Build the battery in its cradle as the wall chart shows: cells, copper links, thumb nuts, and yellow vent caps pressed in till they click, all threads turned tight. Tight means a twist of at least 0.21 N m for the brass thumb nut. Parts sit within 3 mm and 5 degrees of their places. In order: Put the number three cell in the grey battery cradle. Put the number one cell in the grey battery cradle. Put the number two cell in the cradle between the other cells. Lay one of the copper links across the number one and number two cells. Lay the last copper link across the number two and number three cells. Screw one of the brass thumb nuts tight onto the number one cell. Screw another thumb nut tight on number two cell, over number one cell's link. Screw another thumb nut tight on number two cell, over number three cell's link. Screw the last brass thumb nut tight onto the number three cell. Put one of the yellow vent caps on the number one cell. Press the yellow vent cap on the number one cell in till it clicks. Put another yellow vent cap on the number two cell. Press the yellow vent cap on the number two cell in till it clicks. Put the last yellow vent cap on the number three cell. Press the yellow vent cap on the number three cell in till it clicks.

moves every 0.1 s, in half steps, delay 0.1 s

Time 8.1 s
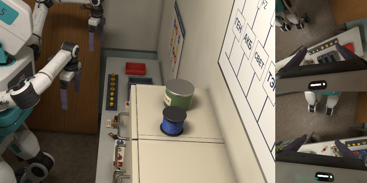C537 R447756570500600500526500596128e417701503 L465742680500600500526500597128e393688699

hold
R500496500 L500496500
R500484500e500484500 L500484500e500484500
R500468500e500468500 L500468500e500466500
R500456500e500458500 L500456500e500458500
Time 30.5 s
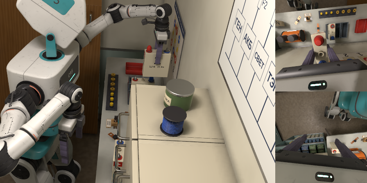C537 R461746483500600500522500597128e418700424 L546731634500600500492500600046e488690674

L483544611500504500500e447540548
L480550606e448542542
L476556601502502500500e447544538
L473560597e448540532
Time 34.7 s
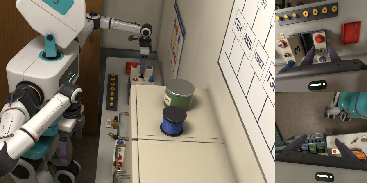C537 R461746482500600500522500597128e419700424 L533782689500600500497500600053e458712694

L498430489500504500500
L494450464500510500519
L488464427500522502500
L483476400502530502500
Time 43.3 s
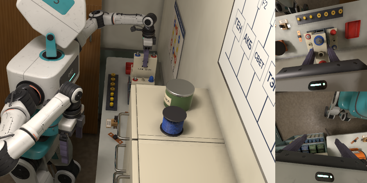C537 R461746483500600500522500597128e418700424 L534763671500600500498500600046e464708692

L496552501
L496530499
L498508500500498500500
L498496500
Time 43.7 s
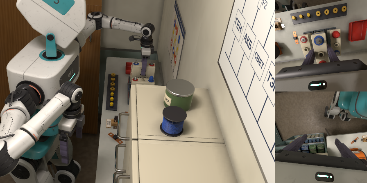C537 R461746483500600500522500597128e419700424 L534776672500600500498500600046e461711693

hold
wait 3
L498488498
hold
L498488498
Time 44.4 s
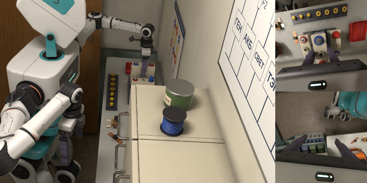C537 R461746483500600500522500597128e419700424 L533776672500600500497500600046e461711693

hold
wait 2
L498504498
L498516498
L498522498
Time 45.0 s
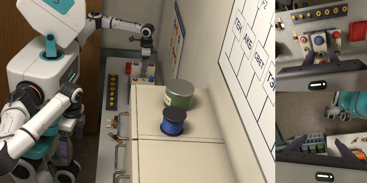C537 R461746483500600500522500597128e419700424 L533776672500600500497500600046e461711693

L500524498
L498530498
L498536500
L498530500
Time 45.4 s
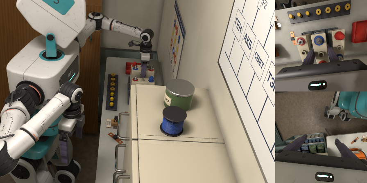C537 R461746483500600500522500597128e419700424 L533785671500600500497500600046e461712693

L500516500
L500502498
hold
hold
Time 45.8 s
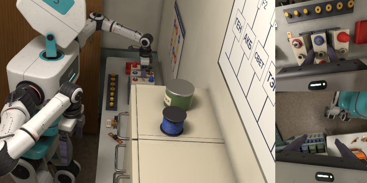C537 R461746483500600500522500597128e419700424 L533791671500600500497500600046e462712693

hold
L500492500
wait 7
L498498500500500500510
L498498500500500500507
hold
hold
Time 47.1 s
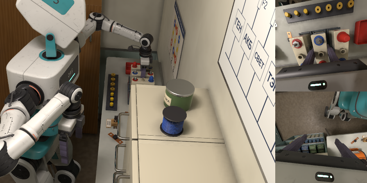C537 R461746482500600500522500597128e419700424 L533791671500600500497500600046e462712693

L498500500
hold
L500496500
L498472500
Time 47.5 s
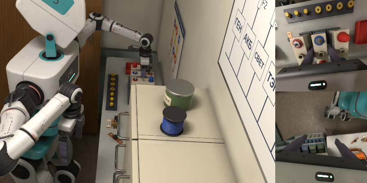C537 R461746482500600500522500597128e419700424 L533790671500600500497500600053e462712693

L498444500
L500418500
L500408498
L499418492500502500500
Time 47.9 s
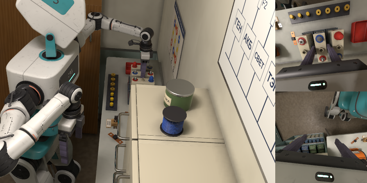C537 R461746482500600500522500597128e419700424 L533779671500600500497500600053e461711693

L496438479500504500483
L491458448502506502500
L488472415502510502500
L488486392500514500500
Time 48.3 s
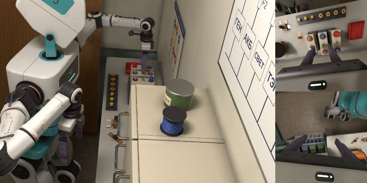C537 R461746482500600500522500597128e419700424 L532764666500600500500500600053e463710692

L487502386498514500500
L486526392498512502500e542482479
L486552402498508502500
L485576420
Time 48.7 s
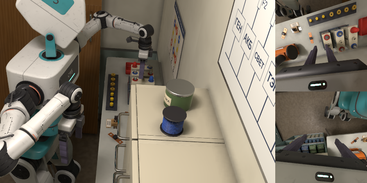C537 R461746482500600500522500597128e419700424 L529765642500600501510499599036e472706689

L482596438498498500500
L483606455498494500500
L483606467498492500500
L488596478498494500500
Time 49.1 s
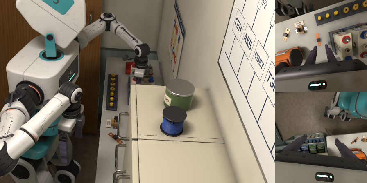C537 R461746482500600500522500597128e419700424 L526785627500600501509499600036e479708685

L492578486498496500500e514514488
L495556493e511508494
L498536498e509504497
L500516502
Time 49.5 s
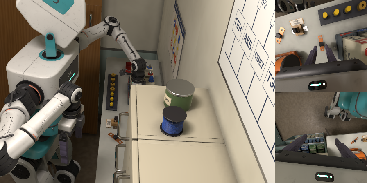C537 R461746482500600500522500597128e418700424 L524802623500600500506500600036e483711682

hold
hold
hold
hold
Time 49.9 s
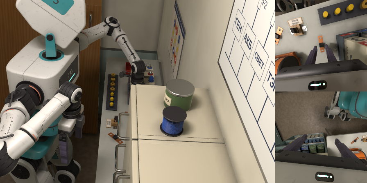C537 R461746482500600500522500597128e419700424 L524804624500600500506500600036e484712682

hold
L502502500
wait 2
L500504500
L498524502
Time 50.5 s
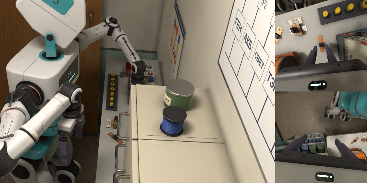C537 R461746482500600500522500597128e419700424 L524805624500600500506500600036e484712682

L497546504
L498546502
L500534500500500500464
L500518500
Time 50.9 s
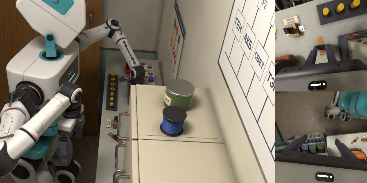C537 R461746482500600500522500597128e419700424 L524813624499600500506500600036e485714681

hold
hold
L500500500
hold
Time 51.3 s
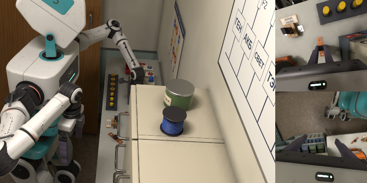C537 R461746482500600500522500597128e419700424 L524815624500600500506500600021e486715680

L500494500
L500470500
L504438503500504498500
L509406510500514500500
L514386515500526500500
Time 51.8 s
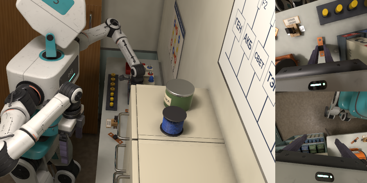C537 R461746482500600500522500597128e419700424 L524808624500600500507500600021e484713682

L519382521500536500500e475470514
L521384530502542502500
L525388541502550502500
L528398551502554500500
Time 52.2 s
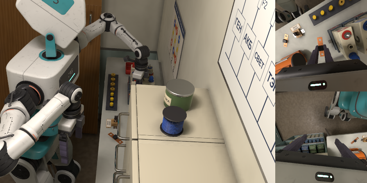C537 R461746482500600500522500597128e419700424 L528782629500600500532500595021e478707685

L531414568500560500500
L532434583500564500500
L534464597502566500500
L534490607502566498500
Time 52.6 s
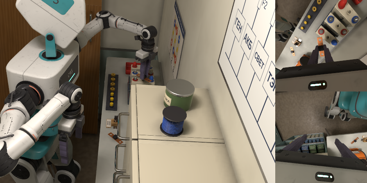C537 R461746482500600500522500597128e418700424 L534763644500600499570501571021e474706688

L532508611502566498500
L530516611502564498500
L526520598502556498500
L521520581502546498500
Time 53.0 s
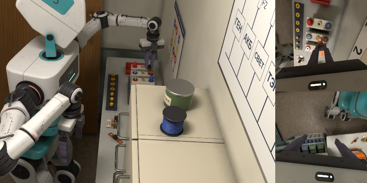C537 R461746482500600500522500597128e418700424 L541763668499600499596501529021e470707689

L513524553502532498500
L507526528502518498500
L504516511
hold
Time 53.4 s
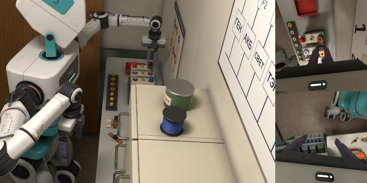C537 R461746482500600500522500597128e418700424 L544768680500600500600500504021e470708689

hold
L502506500
L502510502500498500500
L502512500
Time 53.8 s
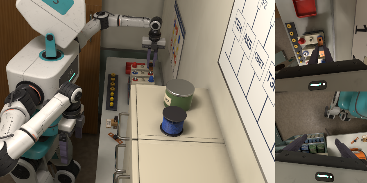C537 R461746482500600500522500597128e419700424 L544769681500600500600500504021e470709689

L500512500
L500514500
L500516500
L500516500
